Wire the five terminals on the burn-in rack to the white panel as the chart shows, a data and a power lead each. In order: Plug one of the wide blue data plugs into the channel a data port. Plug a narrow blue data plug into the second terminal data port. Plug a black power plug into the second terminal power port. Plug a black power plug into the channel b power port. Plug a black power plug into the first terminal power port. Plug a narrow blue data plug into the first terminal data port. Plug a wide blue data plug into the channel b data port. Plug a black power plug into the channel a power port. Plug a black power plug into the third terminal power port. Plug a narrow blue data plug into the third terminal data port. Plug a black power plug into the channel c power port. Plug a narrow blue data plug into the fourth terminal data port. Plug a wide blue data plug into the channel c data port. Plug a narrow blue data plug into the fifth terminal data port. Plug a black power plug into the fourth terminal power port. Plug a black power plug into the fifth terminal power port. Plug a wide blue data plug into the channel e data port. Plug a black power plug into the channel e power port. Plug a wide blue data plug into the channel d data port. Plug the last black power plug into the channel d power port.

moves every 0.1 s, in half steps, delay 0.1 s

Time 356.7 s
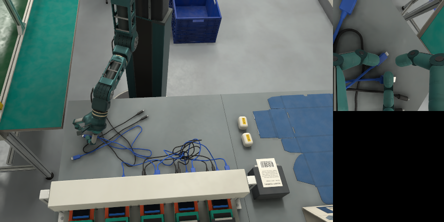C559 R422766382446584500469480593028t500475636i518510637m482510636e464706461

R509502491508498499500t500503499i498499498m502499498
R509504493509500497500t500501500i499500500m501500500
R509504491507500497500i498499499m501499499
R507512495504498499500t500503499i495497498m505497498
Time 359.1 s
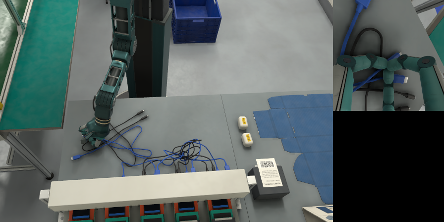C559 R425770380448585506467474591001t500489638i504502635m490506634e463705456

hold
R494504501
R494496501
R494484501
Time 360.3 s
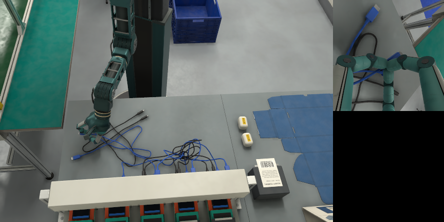C559 R426756375442581493448470580001t500489638i504502635m491505635e464706457

R510486475505464507500t500508494i495497495m506496496
R510488475505464507500
R509490477505464507500t500507495i496497496m505497497
R509492477505464507500t500508495i495497496m506496497
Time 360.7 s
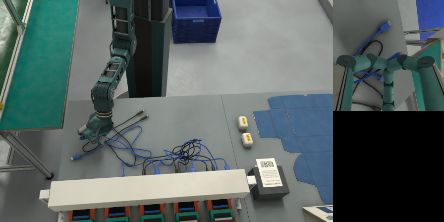C559 R428754370441579483432464564001t500489638i504503635m491505635e463705456

R507494477505462505500
R507494477503462505500
R507494477501464504500t500508494i494496495m507496496
R507494477501464504500
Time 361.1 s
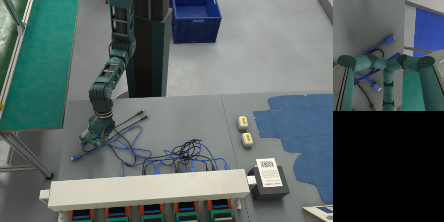C559 R430752364445577467418458539001t500490638i504503636m491505635e462705453

R507494477501462504500
R507496477499462504500
R507498477497464504500
R506498475498464502500
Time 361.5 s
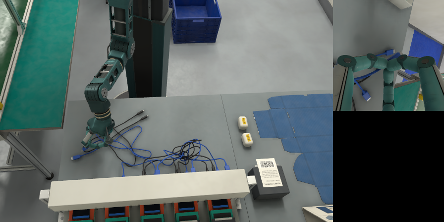C559 R432751358454576453412456515001t500490638i504503636m491505635e461705451

R506498473498462502500
R506500473498462500500
R506502473496462499500
R506508471497462495500
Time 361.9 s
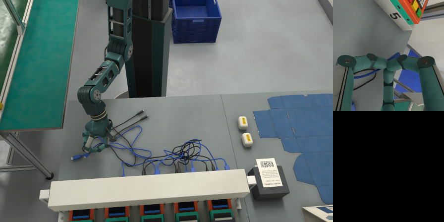C559 R434751352468574441411455491001t500490638i504502636m491505635e458704446

R505514468499464494500
R500520470501466490500
R500526470504466486500
R499524467506470485500t500509494
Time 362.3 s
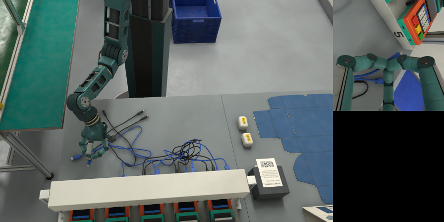C559 R435753346486574435414459471001t500490638i504502636m491505635e454702439

R501520466508476485500
R502516462505486491500t500510493i493496494m508495495
R504512458503496496500t500510492i492495493m509495494
R504506472i491495492m510494493
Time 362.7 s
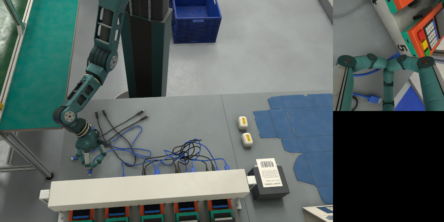C559 R436759338506577437417469454001t500490639i504502636m491505635e445693423

hold
Rt500510493i493496494m508495495
Rt500509494i494497495m507496496
hold
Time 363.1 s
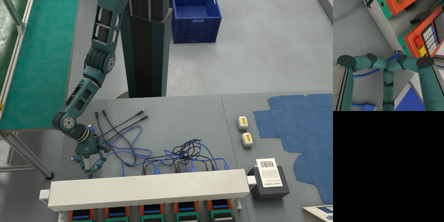C559 R436759335505578437417469454000t500489639i504502636m491505635e445692421

hold
R501498494504494501500
R504496488508488501500
R504494486510486501500t500509493
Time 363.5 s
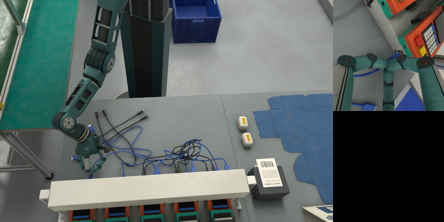C559 R436759335507579439418469451001t500489639i504502636m491505635e444690418

R504496488510488501500t500507495i497498497m505497498
R501498492506492501500
R499502494
R497506495
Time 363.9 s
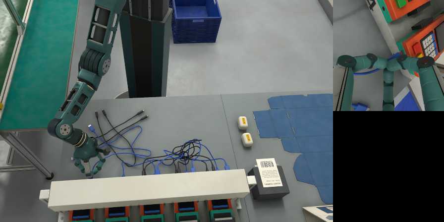C559 R437758333511582444422472444001t500489639i504503636m491505636e442685412

R495506495
R494506497
R497506495
R499502494i496497496m505497497
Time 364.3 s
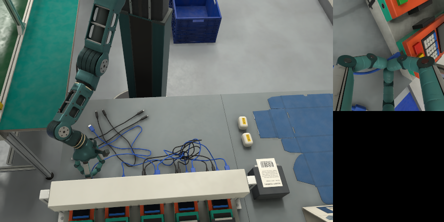C559 R436760332511582444422472444001t500489639i504503636m491505636e441682410

R501496490t500508494i495497496m506496496
R502492488t500509494i494496495m507496495
R502492488t500510493i493496494m508495494
R502494488t500511492i492495493m509495493
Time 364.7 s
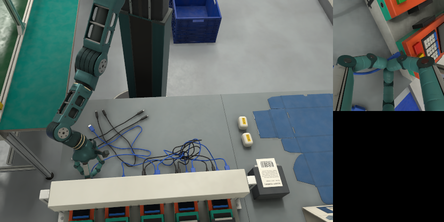C559 R436760331511582444422472444001t500489639i504502636m491505636e441681409

Ri491495492m510494492
hold
hold
R500490486497500504500
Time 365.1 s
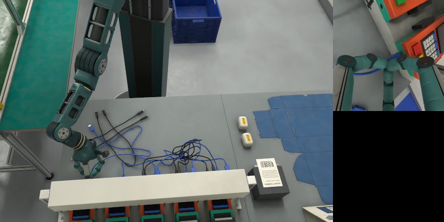C559 R436759331511583445422472444001t500489639i504502636m491505636e441681409

R503486482499500508500
R503488480498500512500
R502492476496500514500
R500496476
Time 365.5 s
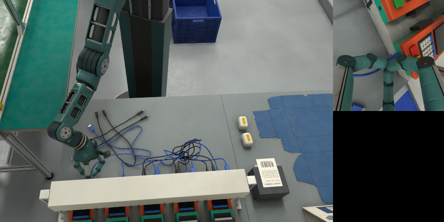C559 R437758331506583445424468443001t500489639i504502636m490506636e443683410

R498496475
R495496477499502492500
R495496481498502484500
R495494481498500484500
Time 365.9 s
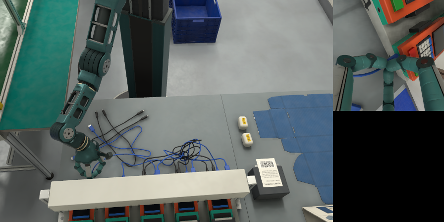C559 R437758330507583445424469443001t500489638i503502635m490506636e443681408

R497494481498500490500
hold
R498494484495502503500
R498498490
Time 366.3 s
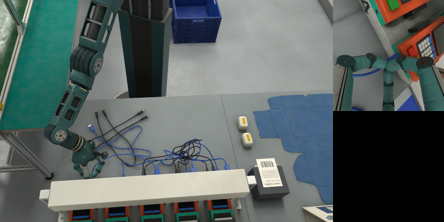C559 R437758330514583446422476443001t500489638i503502635m490506636e438675404

R496502497497500506500
R495504503
R497504508
R499502508
